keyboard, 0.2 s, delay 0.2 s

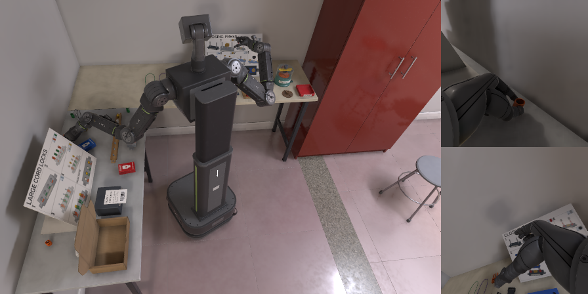R 157 943 1645, -93 32 17, 17 -1 98, 81, tips 13 -10 103, 18 89 104, 3 90 105, -11 90 102, -24 88 86. L -819 1284 1113, -67 69 26, 36 0 93, 3, tips 13 -28 104, 13 -48 106, 5 -38 54, -8 -34 49, -18 -34 44. Base. Camera 1309, 5 77 64, 100 -6 0

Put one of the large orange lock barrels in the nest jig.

L> d16 r8 w5 e1 x3 ring 0 -1 -1
